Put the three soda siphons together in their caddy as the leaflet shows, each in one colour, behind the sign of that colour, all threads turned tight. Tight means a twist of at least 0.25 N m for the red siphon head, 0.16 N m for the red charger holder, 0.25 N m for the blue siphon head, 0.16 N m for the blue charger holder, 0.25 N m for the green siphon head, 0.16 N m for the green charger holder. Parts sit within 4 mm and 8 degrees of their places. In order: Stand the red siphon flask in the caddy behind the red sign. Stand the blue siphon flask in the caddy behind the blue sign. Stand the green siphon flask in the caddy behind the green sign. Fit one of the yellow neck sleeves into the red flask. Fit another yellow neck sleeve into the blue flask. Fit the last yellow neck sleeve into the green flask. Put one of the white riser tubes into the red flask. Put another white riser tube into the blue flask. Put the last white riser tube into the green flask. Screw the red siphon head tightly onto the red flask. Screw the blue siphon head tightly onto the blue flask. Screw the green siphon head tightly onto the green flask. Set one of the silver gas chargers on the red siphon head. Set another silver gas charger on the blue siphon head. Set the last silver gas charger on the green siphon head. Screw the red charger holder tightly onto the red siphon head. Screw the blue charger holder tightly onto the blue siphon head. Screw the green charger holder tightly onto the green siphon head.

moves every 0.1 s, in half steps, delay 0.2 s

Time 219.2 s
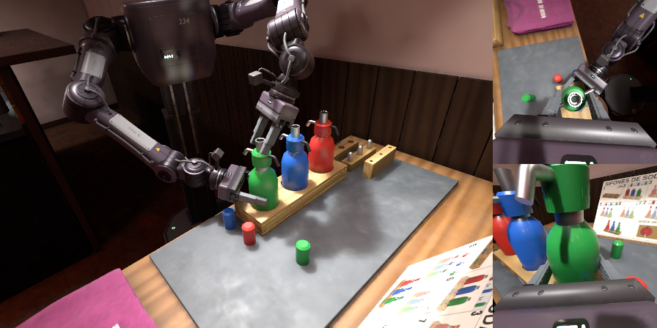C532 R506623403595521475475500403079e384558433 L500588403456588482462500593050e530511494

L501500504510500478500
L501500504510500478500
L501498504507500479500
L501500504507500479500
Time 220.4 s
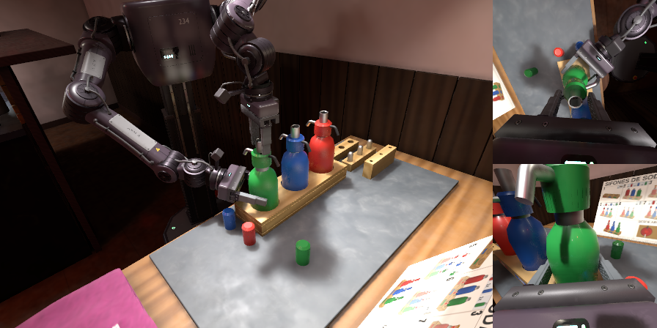C532 R506622403595521475475500403079e384558433 L502588403500600500456500590050e502504481

L501500506500398500500e490520491
L498500508500398500500e491512494
L499498506500398500500e491506496
L499498506500398500500
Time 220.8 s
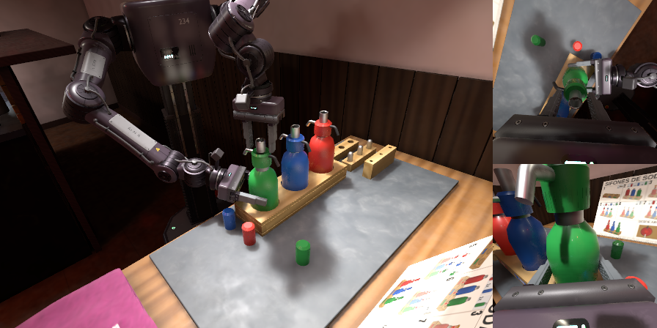C532 R506622403595521475475500403079e384558433 L502588403500600500406500535050e502508479

L499498506500398500500e491510496
L499500506500398500500e494504499
L501500506500398500500e491506496
L501500506500398500500e493508496
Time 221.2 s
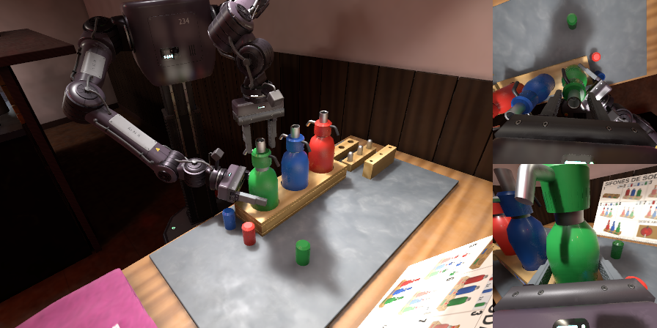C532 R506623403595521475475500403079e384558433 L502588403500600500409500458050e501508479

L499500506500398500500e493508496
L499498506500398500500e493506496
L499498506500398500500e491508496
L501500506500396500500e493508496
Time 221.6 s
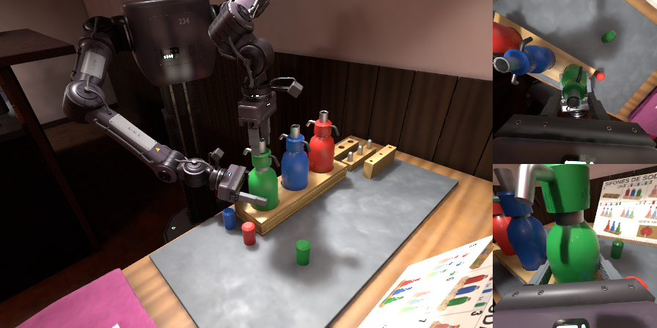C532 R506622403595521475475500403079e384558433 L502588403500600500465500406050e502508479

L501500506500396500500e493506496
L499498506500398500500e491508496
L499498506500398500500e491508496
L499498506500398500500e489512493
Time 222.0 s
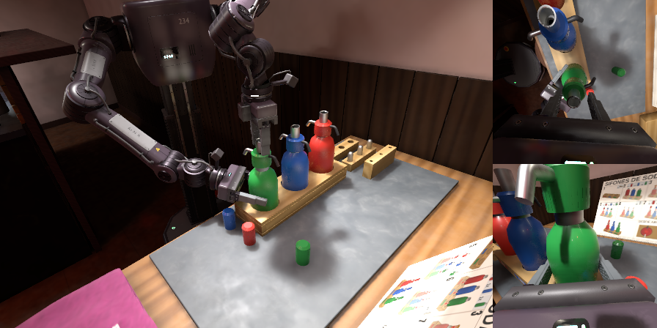C532 R506622403595521475475500403079e384558433 L502588403500600500542500409050e502507479

L501500506500398500500e489510493
L499502506500398500500e491506496
L498500508500398500500e491506496
L498498508500398500500e491508496
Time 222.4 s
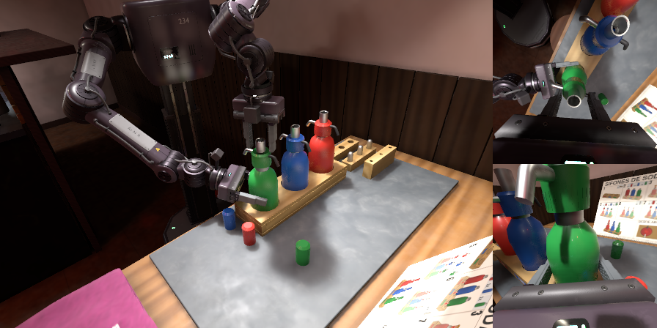C532 R506622403595521475475500403079e384558433 L502588403500600500594500466050e502508479

L499498506500400500500e491510496
L499498504500418500500
L501500506500440500500e493508496
L498500508500466500500
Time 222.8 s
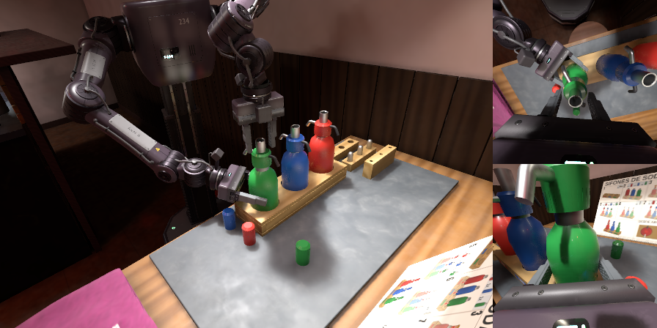C532 R506622403595521475475500403079e384558433 L502588403500600500592500540050e501508479

hold
L499500506
L501500506500500500462
hold
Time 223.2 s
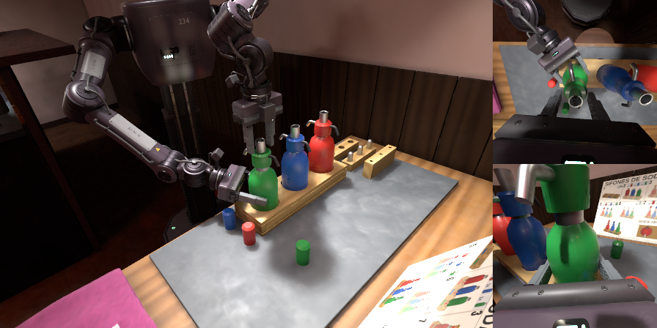C532 R506622403595521475475500403079e384558433 L502588403500600500581500559050e501508479

hold
hold
hold
hold
hold
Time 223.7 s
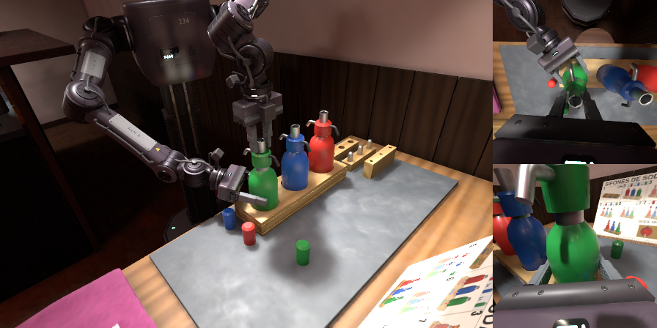C532 R506622403595521475475500403079e384558433 L502588403500600500581500559032e501508479

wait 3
L500500508
hold
L500500508
hold
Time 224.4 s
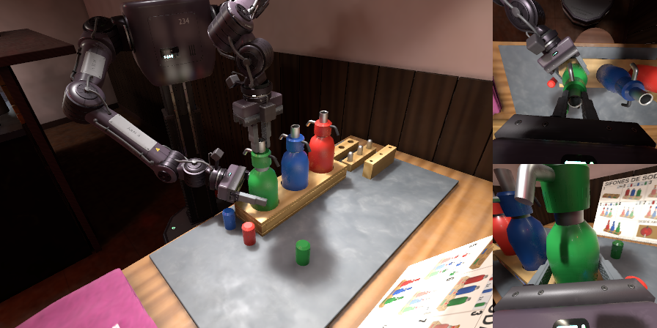C532 R506622403595521475475500403079e384558433 L502588404500600500581500559024e502508479

hold
L500500508500546500500
L500500508500590500500
L501500506500604500500
L501500506500606500500
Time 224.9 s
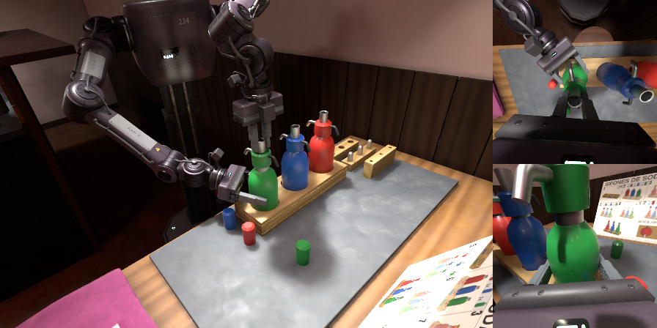C532 R506622403595521475475500403079e384558433 L502588404500600500589500546024e502507480

L501500506500606500500e490496498
L501500506500606498500e491508494
L501500506500604498500e491510494
L502500507500604500500e493510494
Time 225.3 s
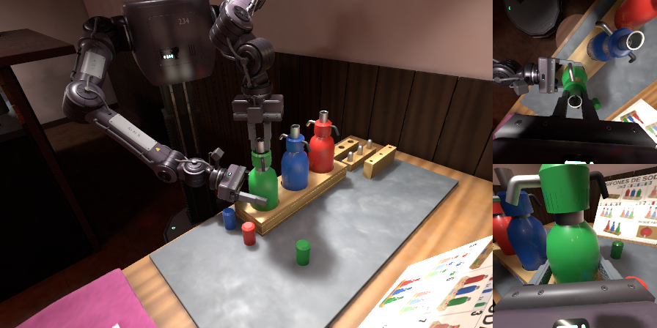C532 R506622403595521475475499403079e384558433 L502588404500600500595500468024e502503481

L502500507500606500500e493510494
L502500507500606498500e491510494
L502500507500604498500e489510493
L502500507500604498500e493508496
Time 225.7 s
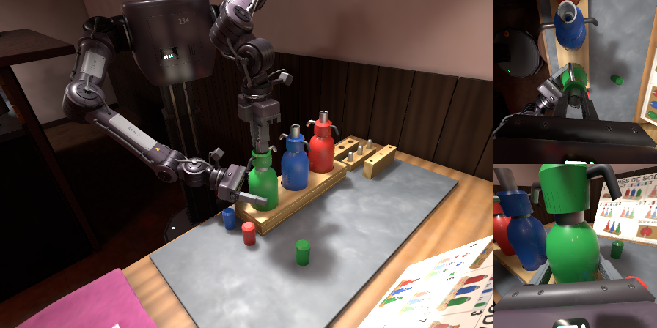C532 R506622403595521475475500403079e384558433 L502588404500600500542500409024e502503481

L502500507500606498500e493506496
L503500505500606498500e491506496
L503500505500604500500e491510494
L503500505500604500500e491512494
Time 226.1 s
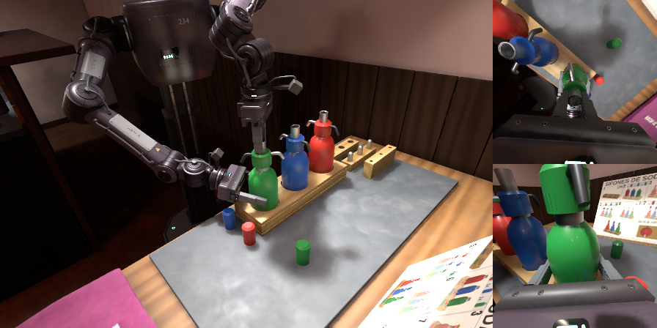C532 R506622403595521475475500403079e384558433 L502589404500600500463500407024e502503481

L503500505500606498500e495510497
L501500504500606498500e493510496
L503500505500606500500e493510494
L501500504500606500500e495508497
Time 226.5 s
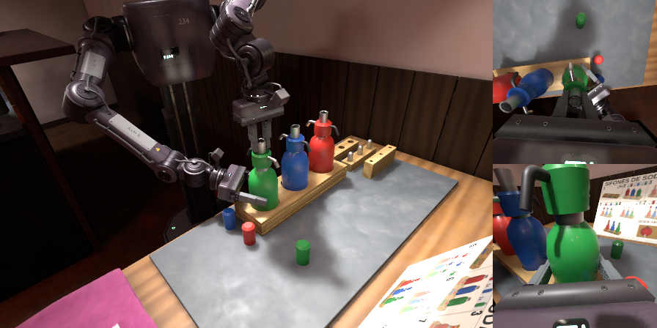C532 R506622403595521475475500403079e384558433 L502589404500600500407500463024e502503481

L501500504500606500500e493508496
L501500504500606498500e491510496
L501500504500606500500e491512494
L501500504500604500500e493512494
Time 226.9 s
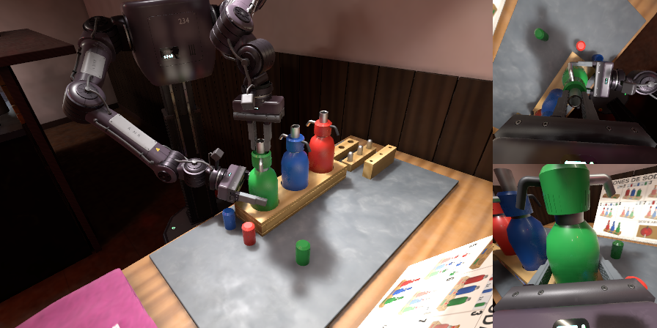C532 R506622403595521475475500403079e384558433 L502589404500600500409500542024e502503481

L499500506500604500500
L499500506500602500500e492500498
L499500506500586500500
L501500506500564500512
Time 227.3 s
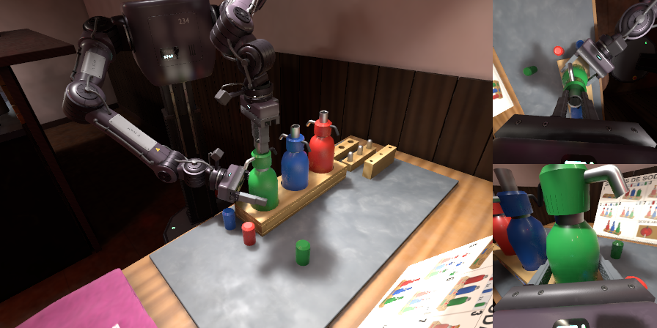C532 R506622403595521475475500403079e384558433 L502589404500600500468500595024e502503481

L499500506500534500500
L499500506500510500500
hold
L501498504500492500500
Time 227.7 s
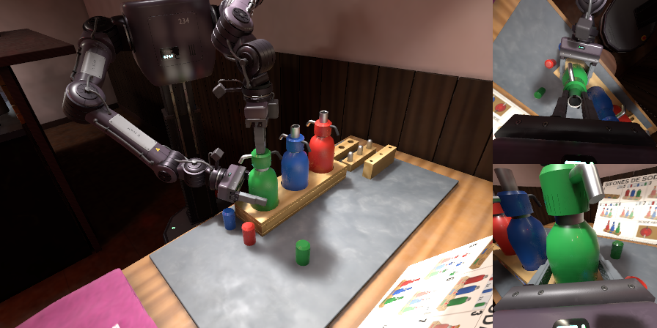C532 R506622403595521475474500403079e384558433 L502589404500600500516500599026e502501481

L501498504500456500500
L499500504500416500500
L499500504500398500500
L499500504500396500500
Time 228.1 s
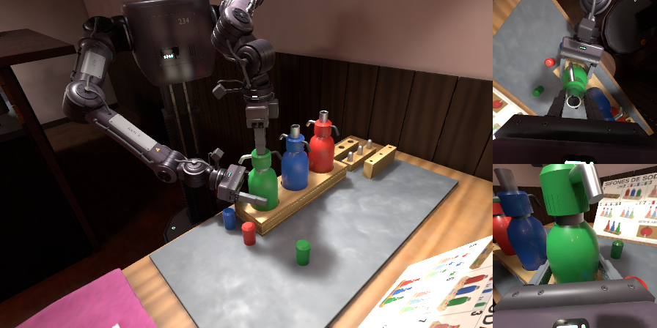C532 R506622403595521475475500403079e384558433 L502589404500600500502500600036e502502481

L501498504500396500500
L501498506500394500500
L499500506500396500500e491514494
L499500506500396500500e491506496
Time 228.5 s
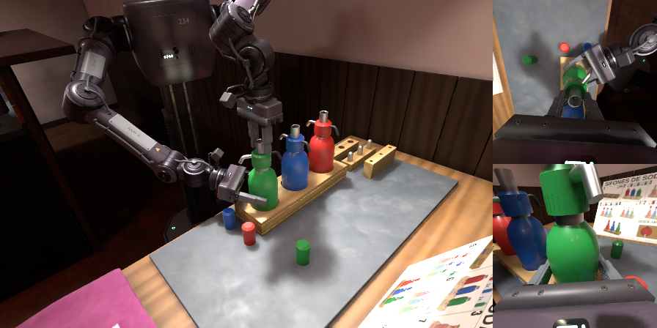C532 R506622403595521475475500403079e384558433 L502589404500600500430500572036e502507480

L499498506500396498500e492504498
L501500506498396500500e491506494
L499500504498396500500e493506496
L499500506500396500500e491508496
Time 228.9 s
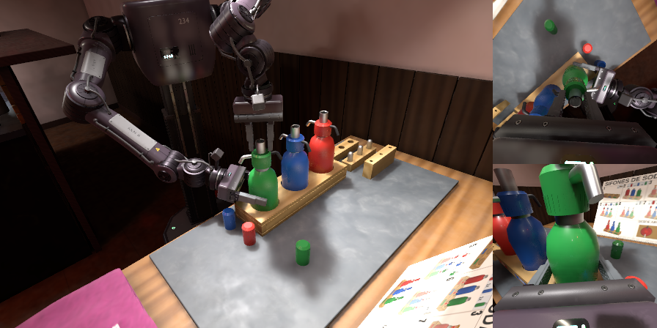C532 R506622403595521475475500403079e384558433 L502589404500600500400500509036e502508479

L499498506500396500500e491508496
L501498506500394500500e491506496
L501500506500394500500e491508496
L499500506500396500500e491508496
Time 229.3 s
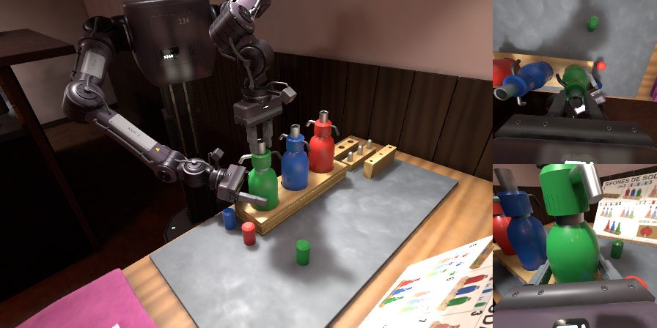C532 R506622403595521475475500403079e384558433 L502589404500600500431500428036e503508479

L499498506500396500500e491508496
L499498506500396500500e491508496
L499500506500396500500e493508496
L501500506500396500500e493508496
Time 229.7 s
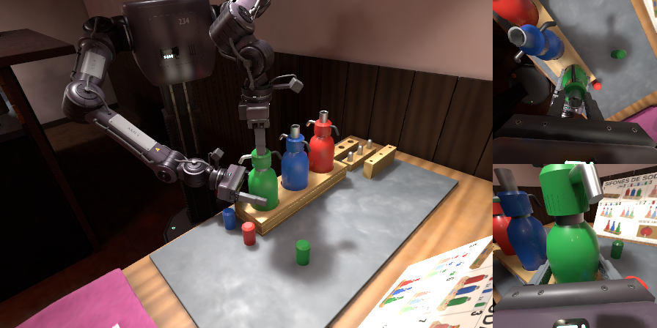C532 R506622403595521475475500403079e384558433 L502589404500600500505500400036e503508479

L501500506500394500500e493508496
L501498506500394500500e491506496
L499498506500396500500e491508496
L499500506500396500500e491508496
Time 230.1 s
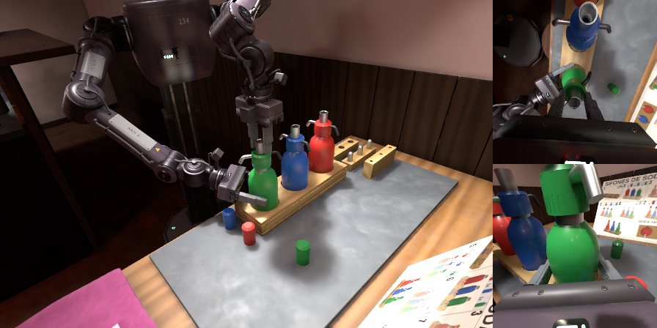C532 R506622403595521475475500403079e384558433 L502589404500600500575500434036e503508480

L499500506500396500500e489512493
L499498506500396500500e491512494
L499500506500396500500e493510496
L501500506500398500500
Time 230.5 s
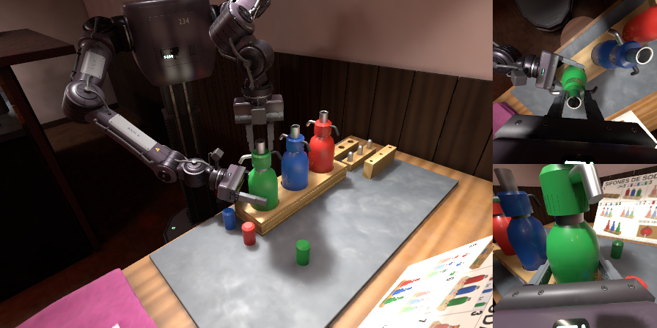C532 R506622403595521475475500403079e384558433 L502589404500600500600500508036e502508479

L501498504500414500500
L499500506498438500500
L498500508498466500500
hold
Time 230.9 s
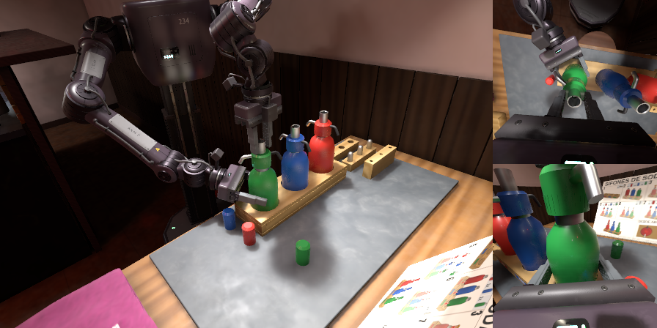C532 R506622403595521475475500403079e384558433 L502589404500600500567500574036e502511479

hold
L501500506500500500477
hold
hold
L499498506
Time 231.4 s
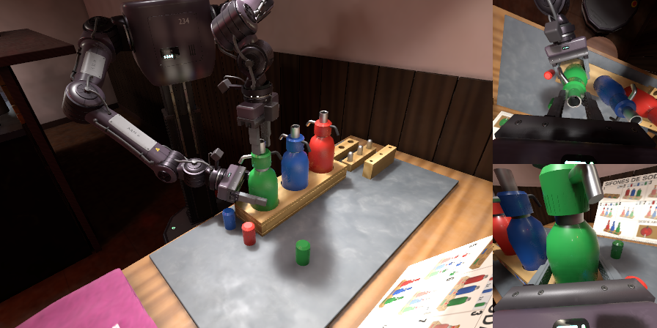C532 R506622403595521475475500403079e384558433 L502589404500600500555500583036e503511479

hold
hold
hold
hold
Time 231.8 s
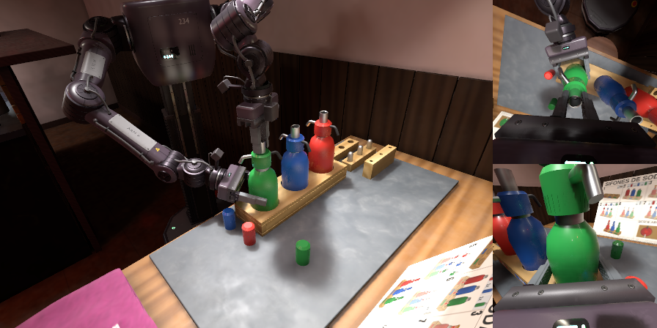C532 R506622403595521475475500403079e384558433 L502589404500600500556500583024e503511479

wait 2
L501498506500544500500e488494497
L501500506500588500500
L500500508500602500500
L500500508500604500500
L501500506500604498500e487480503
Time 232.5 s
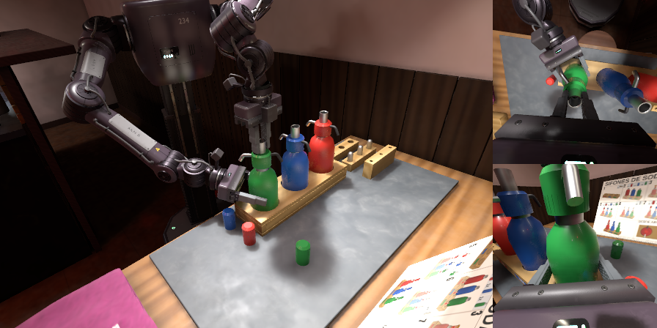C532 R506622403595521475475500403079e384558433 L502589404500600500580500560024e503509479

L501500506500602498500
L500500508500602498500e488496497
L502500507500604498500e491510494
L502500507500604498500e493510494
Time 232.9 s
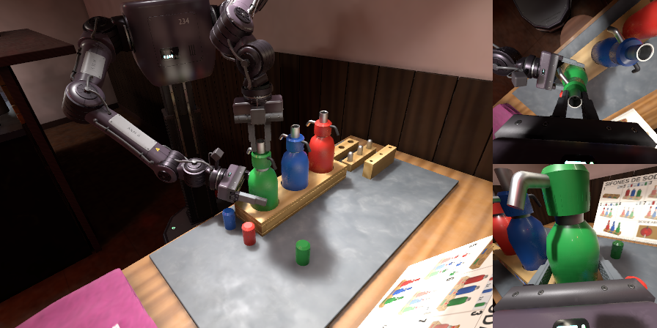C532 R506622403595521475475500403079e384558433 L502589404500600499599500486024e502504481

L502500507500602498500e491510494
L502500507500602498500e489510493
L502500507500602498500e489510493
L502500507500602498500e489510493
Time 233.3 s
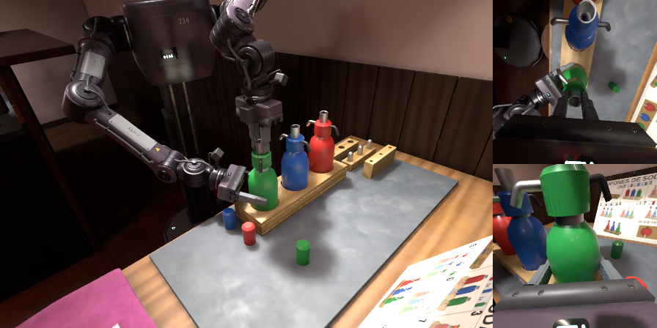C532 R506622403595521475475500403079e384558433 L502589404499600500559500419024e503504481

L502500507500602498500e489510493
L502500507500604498500
L503500505500604498500e491508496
L503500505500602498500e493514494
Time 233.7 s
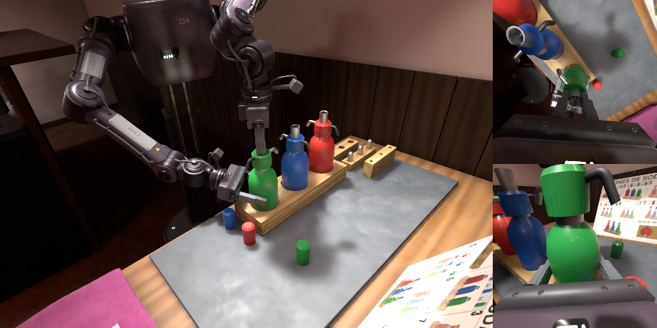C532 R506622403595521475475500403079e384558433 L502589404499600500484500401024e502504481

L503500505500602498500e495510497
L501500506499604498500e491508494
L501500504499602498500e493510494
L503500505500602500500e493512494
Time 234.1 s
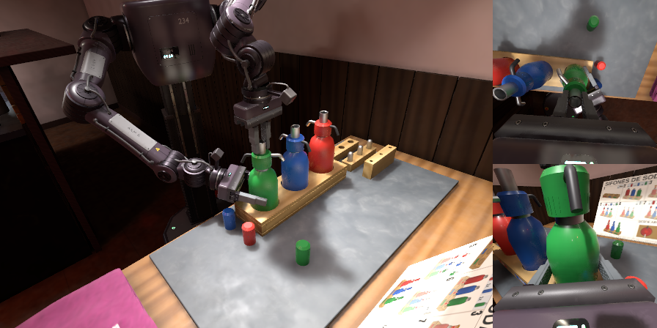C532 R506622403595521475475500403079e384558433 L502589404500600500418500443024e502504481

L503500505500604500500e491512494
L501500504498604500500e491508494
L501500504498602500500e493502496
L501500504500602500500e491506496
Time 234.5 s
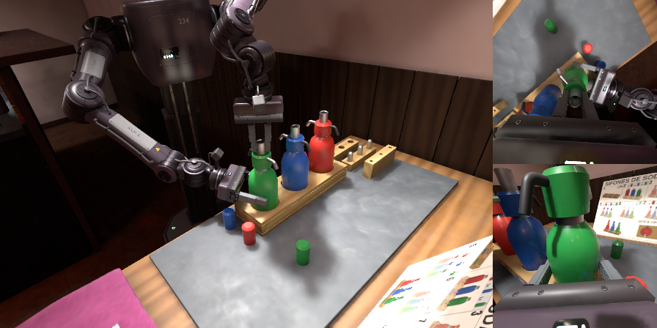C532 R506622403595521475475500403079e384558433 L502590404500600500402500518024e502504480

L501500506500604500500e491510494
L501500506500604500500e495506497
L501500506500600500500
L501500506500582500500
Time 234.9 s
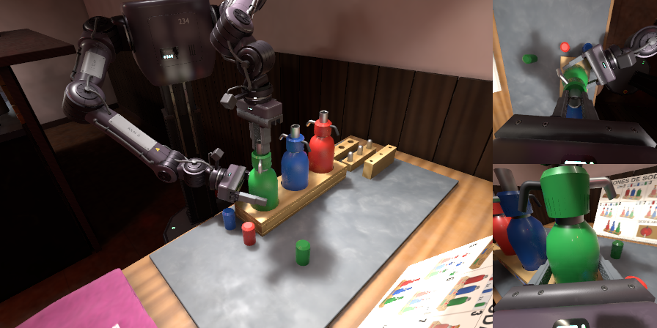C532 R506622403595521475475500403079e384558433 L502590404500600500444500583024e502504480

L501500506500562500512e490498498
L501500506500534500500
hold
hold
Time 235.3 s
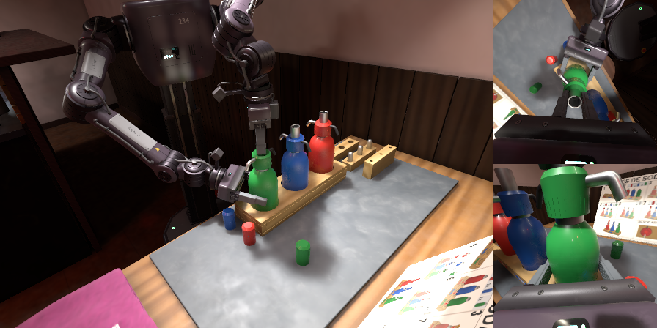C532 R506622403595521475475500403079e384558433 L502590404500600500504500600024e502501481

L499498504500500500500
hold
L498498501500492500500
L499498504500456500500
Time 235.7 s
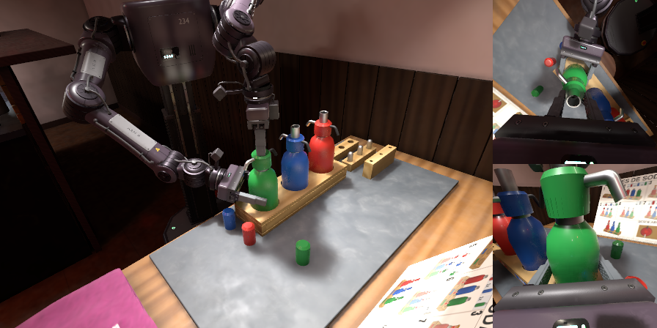C532 R506622403595520475475500403079e384558433 L502590404500600500509500600036e502501482

L499500504500416500500
L501500504500398500500
L499500506500396500500
L499498506500396500500
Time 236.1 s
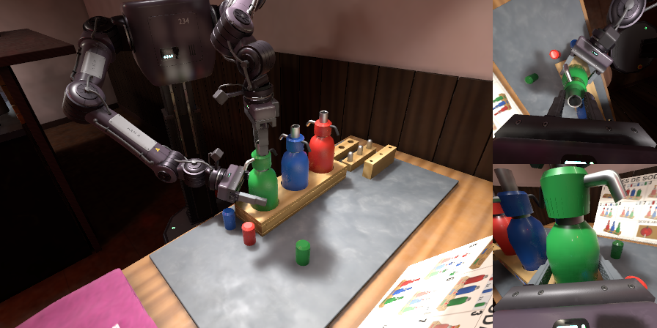C532 R506622403595521475475500403079e384558433 L502590404500600500466500594036e502503481

L501498506500396500500
L501500506500396500500e493514494
L501500506500396500500
L499498504500396500500e489508495
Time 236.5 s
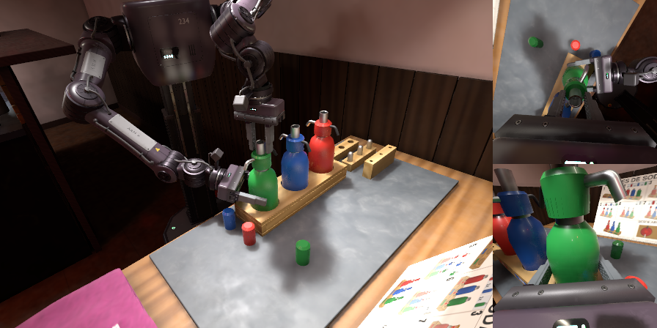C532 R506622403595521475475500403079e384558433 L502590404500600500413500549036e503508479

L499500506500394500500e489504495
L499498506500394500500e491506496
L499500506500396500500e491508496
L501500506500396500500e491506496
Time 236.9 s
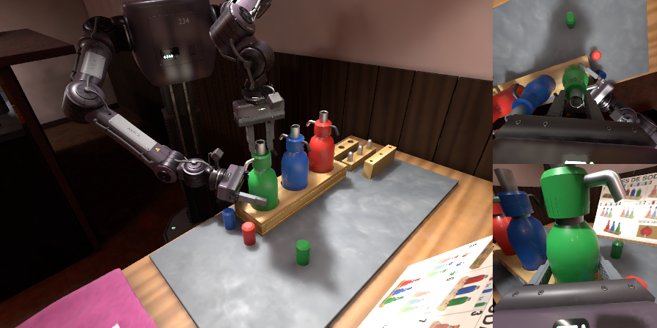C532 R506622403595521475475500403079e384558433 L502590404500600500408500462036e503508479

L501498506500396500500e493506496
L501500506500396500500e489510493
L499500506500396500500e491506496
L499500506500396500500e491506496
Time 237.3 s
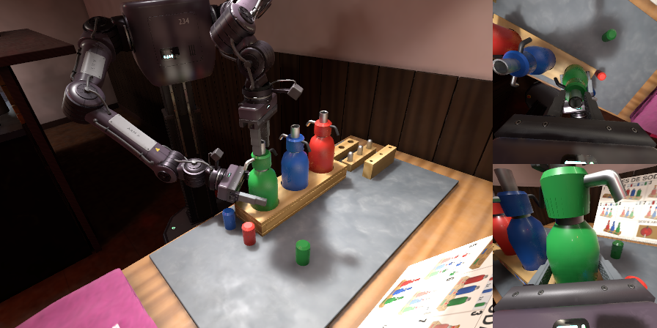C532 R506622403595521475475500403079e384558433 L502590404500600500463500407036e503508479

L501498504500394500500e491508496
L499500506500394500500e489510493
L499500506500396500500e489510493
L499500506500396500500e491508496
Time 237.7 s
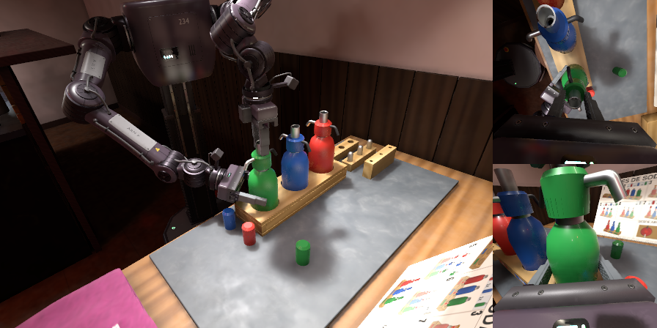C532 R506622403595521475475500403079e384558433 L502590404500600500533500405036e503508479

L501498506500396500500e491506496
L501498506500396500500e493506496
L501500506500396500500e493508496
L499500506500394500500e493510496
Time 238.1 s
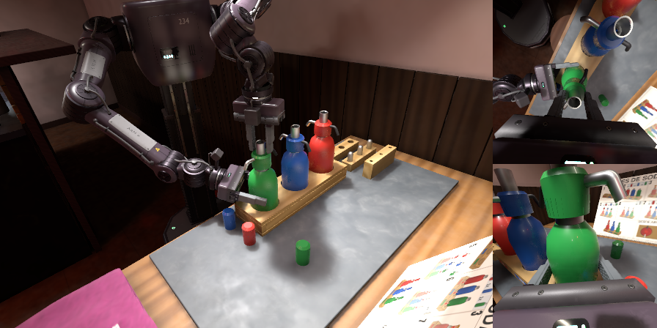C532 R506622403595521475475500403079e384558433 L502590404500600500594500467036e503508479

L499498506500394500500e491508496
L499500506500396500500
L501500504500400500500
L501500506500416500500
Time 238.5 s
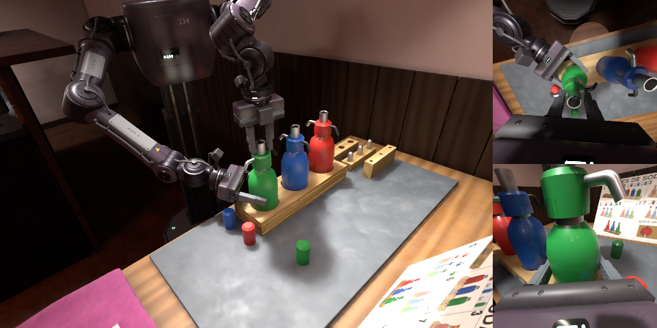C532 R506622403595521475475500403079e384558433 L502590404500600500589500545036e503508479

L498498508500438500500e495512497
L500498508500466500500
hold
L499500506
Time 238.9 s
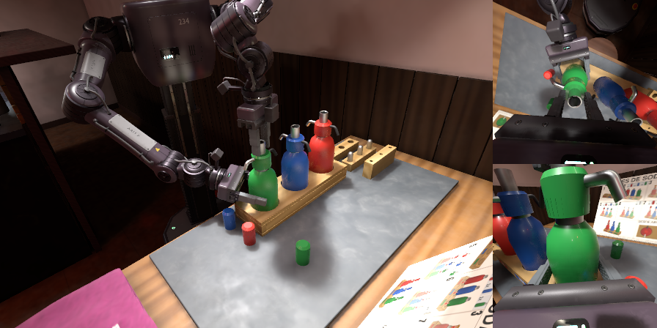C532 R506622403595521475475500403079e384558433 L502590404500600500551500586036e502512479

L499500506498500500477
hold
L501498506500500500500
hold
